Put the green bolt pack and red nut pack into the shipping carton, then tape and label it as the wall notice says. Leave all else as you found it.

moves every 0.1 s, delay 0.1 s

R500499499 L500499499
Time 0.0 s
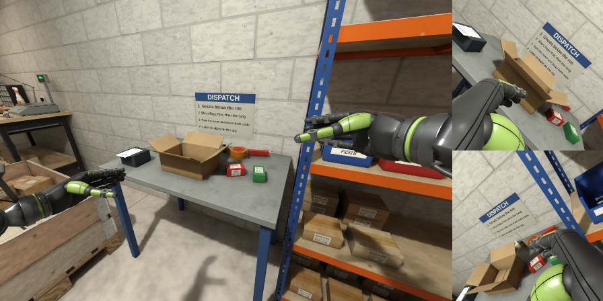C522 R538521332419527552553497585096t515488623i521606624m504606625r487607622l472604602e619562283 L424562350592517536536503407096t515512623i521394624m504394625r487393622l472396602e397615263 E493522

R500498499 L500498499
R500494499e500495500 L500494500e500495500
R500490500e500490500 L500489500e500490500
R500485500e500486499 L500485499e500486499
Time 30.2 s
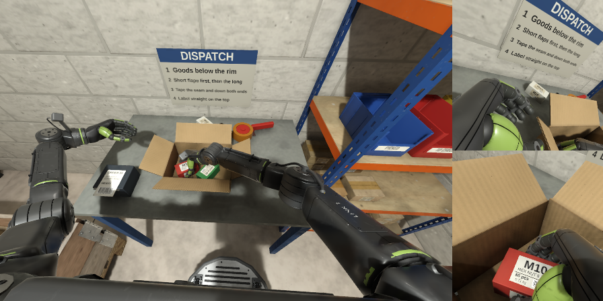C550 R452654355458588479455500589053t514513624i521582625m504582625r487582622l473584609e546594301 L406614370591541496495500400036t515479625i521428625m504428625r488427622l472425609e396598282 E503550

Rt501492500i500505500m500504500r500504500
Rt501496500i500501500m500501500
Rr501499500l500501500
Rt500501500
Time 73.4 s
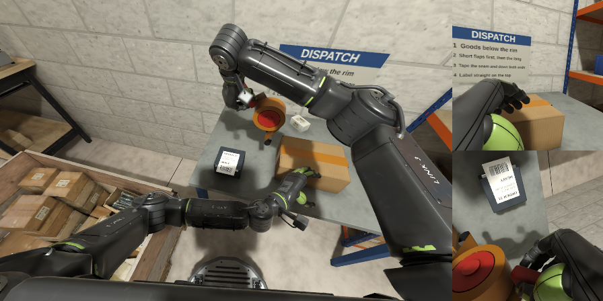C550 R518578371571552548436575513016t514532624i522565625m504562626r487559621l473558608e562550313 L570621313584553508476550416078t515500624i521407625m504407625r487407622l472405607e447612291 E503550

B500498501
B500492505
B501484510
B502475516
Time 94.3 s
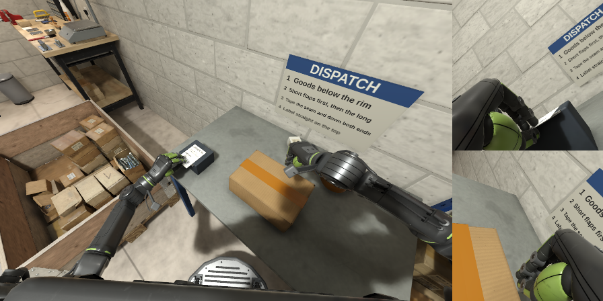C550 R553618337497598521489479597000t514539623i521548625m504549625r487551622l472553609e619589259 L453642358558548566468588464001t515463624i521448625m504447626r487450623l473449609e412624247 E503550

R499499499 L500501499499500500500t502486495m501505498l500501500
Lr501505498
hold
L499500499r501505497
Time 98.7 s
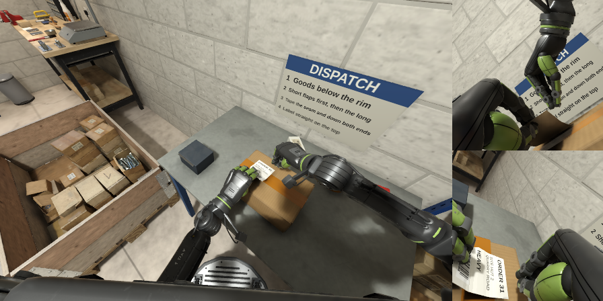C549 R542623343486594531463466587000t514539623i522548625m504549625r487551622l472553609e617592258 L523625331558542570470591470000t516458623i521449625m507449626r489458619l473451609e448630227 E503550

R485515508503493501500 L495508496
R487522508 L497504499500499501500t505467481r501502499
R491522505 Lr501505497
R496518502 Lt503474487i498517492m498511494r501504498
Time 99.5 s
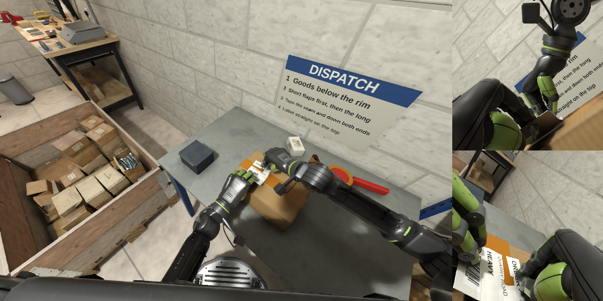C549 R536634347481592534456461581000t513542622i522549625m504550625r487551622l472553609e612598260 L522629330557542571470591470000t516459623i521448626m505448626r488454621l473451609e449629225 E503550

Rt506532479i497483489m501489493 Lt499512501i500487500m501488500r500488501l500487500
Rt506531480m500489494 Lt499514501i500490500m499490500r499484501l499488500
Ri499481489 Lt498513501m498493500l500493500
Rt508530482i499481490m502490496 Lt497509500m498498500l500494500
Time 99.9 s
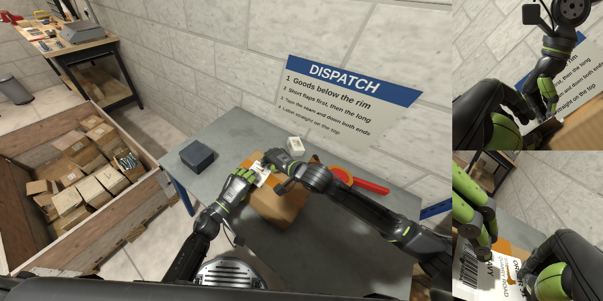C549 R536634347481592534455461581000t512548620i520548624m503549623r487551622l472553609e612599260 L522629330557542571470591470019t517470624i521436625m506437626r488440621l473438609e449629225 E503550

hold
Lt497507501
Ri498480490 Lt497507501m499500500
R502504500t508529482
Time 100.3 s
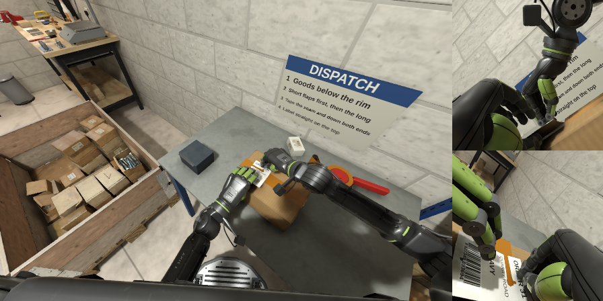C549 R535634347481592534455461581000t512550620i521549624m502549624r487551621l472553609e612599260 L522628330557542571470591470022t516472624i521436625m505436626r487436621l473433609e449629225 E503550

R501496500t507528482i498481490 L499503502499501500500
R499488498t506520488i499486493m503492497 Lt497506501e495502504
R492482493t504512493i500490496m503494497 Lt497506501
R488486488t503504497i502495499m502496499e501499501
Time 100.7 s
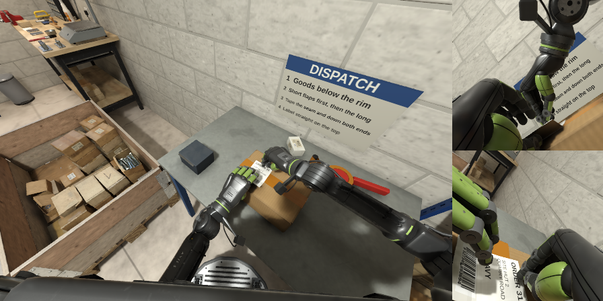C549 R535631346482593533456462581000t512550620i519548624m502551625r487551621l472553609e612597260 L523628330558542570470590470022t515473624i521436625m504436626r487436621l473433609e448629226 E503550

R488498487t501497500i502500501m501498500 L498503501
R491511490t499492501i499504501m500499500
R494518495t499493501
R498517499t499494501 L497503500
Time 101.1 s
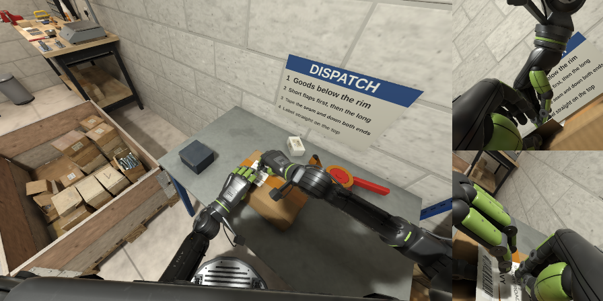C549 R531632341482593533456462581000t514547620i523549625m504549625r487551621l472553609e611599259 L523628330558542570470591470022t515472624i521436625m504436626r487436621l473433609e447629226 E503550

R499510500 L493503496t497506501e495499495
R499509499 L489502491e491498491
L487502488e490497487
L486501486t498507501e490496485
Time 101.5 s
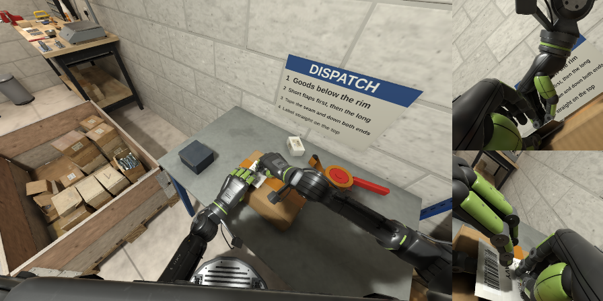C549 R530634341481592534456461581000t514545620i524551626m504548624r487551621l472553609e610601258 L520628328558542570470591470021t514472624i521436625m504436626r487436621l473433609e445629225 E503550

Rm500502502 L486500486e490496485
L486499487t499507501e489497486
L486498490t500506501e487497489
R500505499i499499500 L484496493t501502500
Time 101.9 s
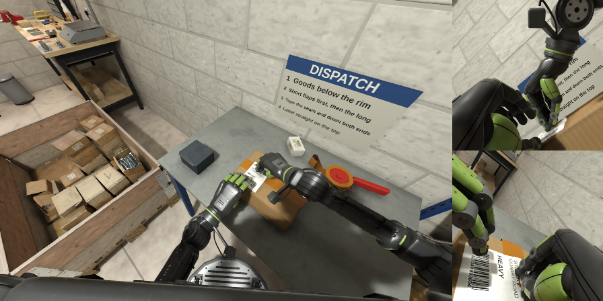C549 R531634341482592534456461581000t514544620i524551626m504549624r487551621l472553609e611601258 L515628322557542570470590470026t512476625i521436625m504436626r487436621l473433609e442628219 E503550

R499496498 L482492494t502495500
R495488494 L481492495t502502499i500492500m500491500r500491500l500492500
R485485485 L481491495t502509499i500485500m500485500r501488500l500487500
R480492479i500499500 L480490495r500488500l500487500
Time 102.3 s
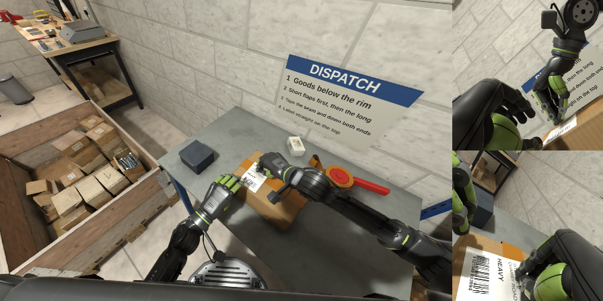C550 R529631339482593533456462581000t513543620i523551626m504550626r487551621l472553609e611600258 L507625319558543570470590470031t514477625i521431626m504431626r487431622l473429610e434626215 E503550

R483506481 L479489495r500492500
R489515487i500498500 L478488496
R495515494t499500501 L479488497t500501500
R498510499t499502500i499498499m500499499 L479489498
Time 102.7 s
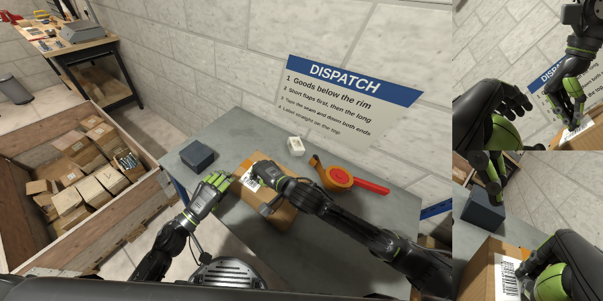C549 R523634332482592533456462581000t513542620i523550625m504550625r487551621l472553609e608605256 L499621318558543570470590470049t515485624i521421626m504421626r487421622l473418610e425624214 E503550

R499509499t502516494i498490496m501494497 L479489498
R499505500t504529485i497482492m501490495 L477488501
R500491500t506533481i496480489m501488494 L474486510
R503478501t506528483i497483491m501489494r500501500l500501500 L472484518
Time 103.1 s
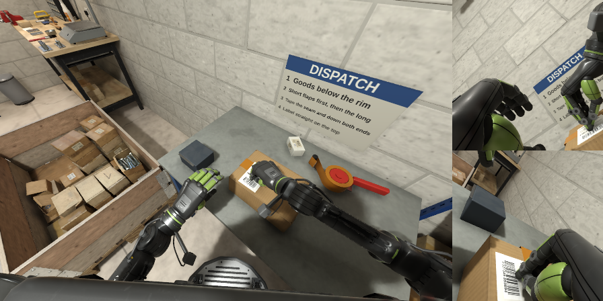C549 R523634332482592533456462581000t512548620i520547625m503551625r487551621l472553609e607606255 L489616317558543570470590470050t515486624i521421626m504421626r487420622l473418610e416621214 E503550

R511469507499501500500t506511494i501499499m502498497r499508501l499508501 L471482522
R520469511498503499500t503483503i502519502m502515500r498520502l498517501e516476513 L471481521
R527470515498503499500t503467505i502529502m502523501r500522500l499521500 L472481520
R531472518497504499500t503467505i501525501m500517501r502512499l501514499 L476483517501499500500
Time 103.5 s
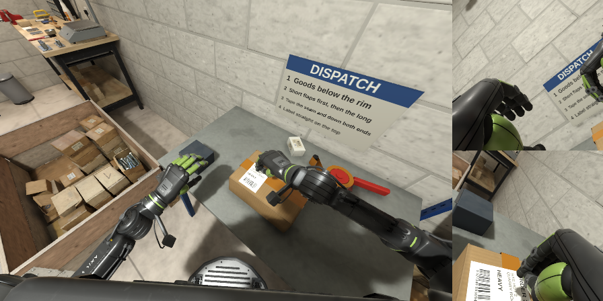C550 R530622335484593532458464583000t513544620i522556625m503559625r486565623l471565611e612600259 L477608326558543569470590470050t515486624i521421626m504421626r487420622l473418610e403617222 E503550

R533473519497504499500t501480502i499515499m501512500r502509499l501509499 L486490510
R533473519498504499500i499505499l501506499
R533473519498504499500m501504500
R533473519497504499500
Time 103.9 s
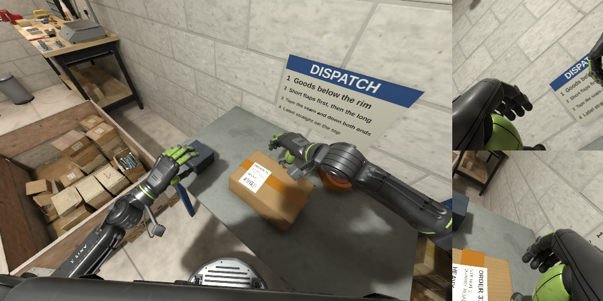C550 R544611343487595529462468587044t515517624i521577625m504576625r488577622l472578609e618588262 L472605330558542570470590470050t515486624i521421626m504421626r487420622l473418610e397614226 E503550

R533473519497504499500
R528476516498504499500
R516486509499502499500
R505495502
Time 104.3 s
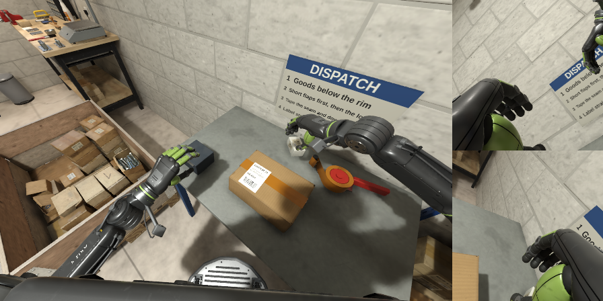C550 R557601351490596526466472590045t515516624i521577625m504577625r488577622l472580609e622579263 L472605330557542570470590470050t515486624i521421626m504421626r487420622l473418610e397614226 E503550

hold
hold
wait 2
R499500499 L499500499
hold
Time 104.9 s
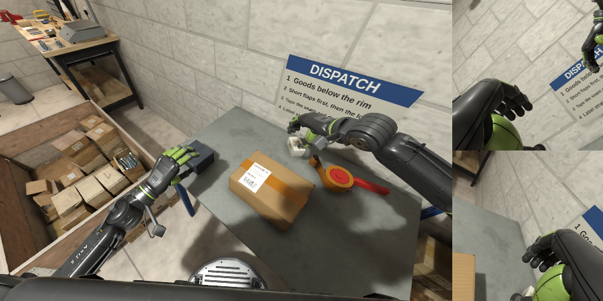C550 R557600351490596526466472590045t515516624i521577625m504577625r488577622l472580609e622579264 L472605330557542570470590470050t515486624i521421626m504421626r487420622l473418610e397614226 E503550

L499500499
R500499499
hold
Rt500503500i500498500m500498500r500497500l500497500
R491505493501499500500t500506500i500495500m500495500r500495500l500494500
R478513485502498501500m500495500r500495500l500494500
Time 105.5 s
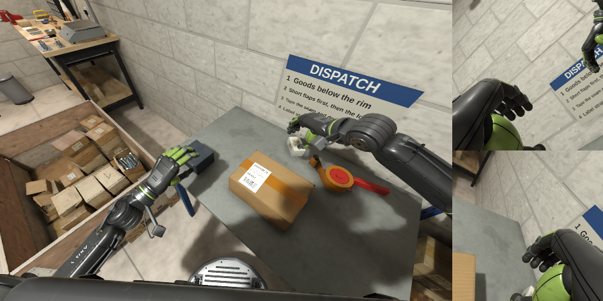C550 R557601351490596526466472590044t515517624i521576625m504576625r488577622l472579609e622579263 L472606330557542570470590470050t515486624i521421626m504421626r487420622l473418610e398615226 E503550

R470518481502497501500i500495500m500495500r500495500l500494500
R469519480502497501500t500503500i500496500m500495500r500495500l500494500
R469520480502497501500i500496500m500495500r500495500l500495500
R469520480502496501500t500503500i500496500m500495500r500495500l500495500
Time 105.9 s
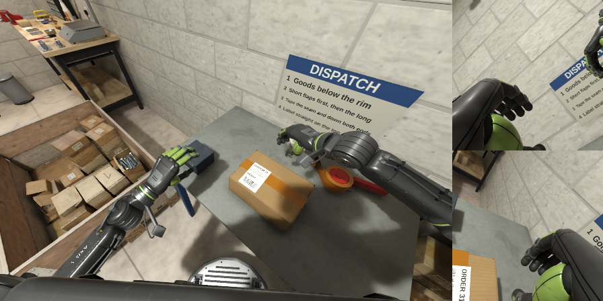C550 R546608344488595528463469588033t515522624i521570625m504570625r488570622l472571609e620585262 L472606330557542570470590470050t515486624i521421626m504421626r487420622l473418610e398615226 E503550

R470520480502496501500t500503500i500496500m500495500r500495500l500495500
R470520480503497501500t500503500i500496500m500495500r500494500l500495500
R470519480503497501500t500503500i500496500m500495500r500494500l500495500
R470520480502497501500t500504500i500495500m500495500r500494500l500495500
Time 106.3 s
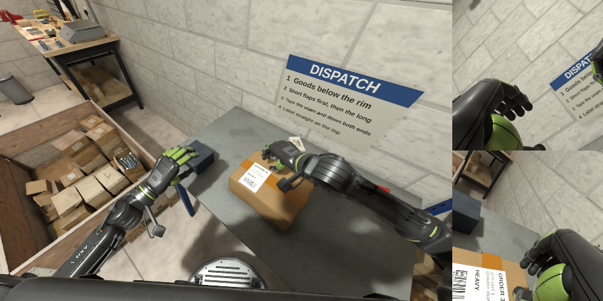C550 R533617336485594531459466585023t515526624i521565625m504563625r488563622l472564609e614595261 L472606330557542570470590470050t515486624i521421626m504421626r487420622l473418610e398615226 E503550

R472521482502497501500t500504500i500495500m500495500r500494500l500495500
R476521484t500504500i500495500m500495500r500494500l500495500
R483522488501498500500t500504500i500495500m500495500r500494500l500495500
R491523492t500504500i500495500m500494500r500495500l500495500e494509491
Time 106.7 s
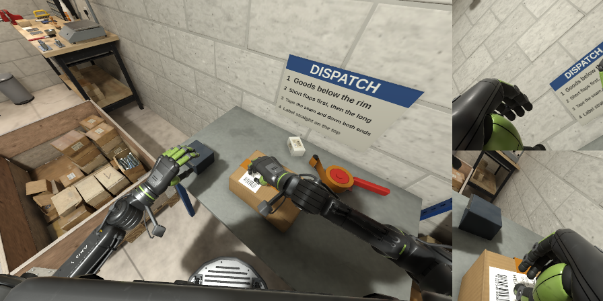C549 R521626328482593533457463582013t515530624i521559625m504557626r488556622l472558609e607605258 L472606330557542570470591470050t515486624i521421626m504421626r487420622l473418610e398615226 E503550

R496521495t500504500i500495500m500495500e498505492
R499516498t500504500i500495500
R500514499t500502501i500496500
R501514501t500499502
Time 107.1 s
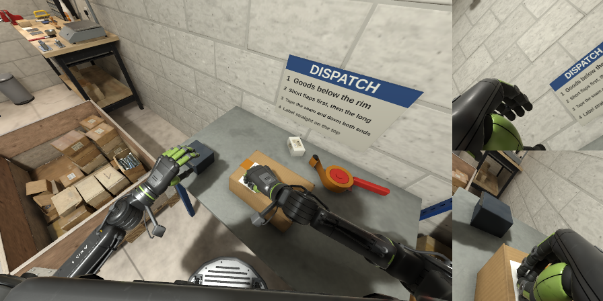C549 R518633327482592534456462581000t515540622i521553626m504551626r488551622l472553609e605608255 L472606330557542570470591470050t515486624i521421626m504421626r487420622l473418610e398615226 E503550

R500513502t500497503
R501512502t500496503
Rt500496503
Rt501502499i499490496m500497498
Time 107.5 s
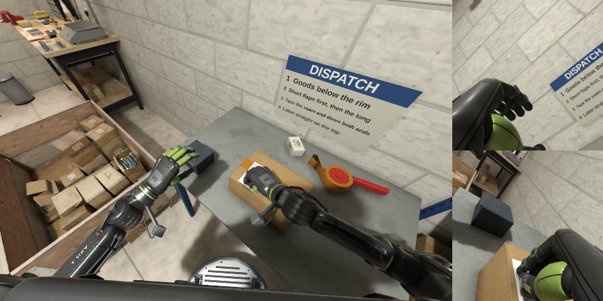C549 R518634327481592535456461581000t515547622i522555627m504551625r488551622l472553609e605608255 L472606330557542570470591470050t515486624i521421626m504421626r487420622l473418610e398615227 E503550

Rt503517491i498481492m501492496
Rt505530481i497474487m501488494
Rt506531480i495476488m501488494
Rt505525483i494481490
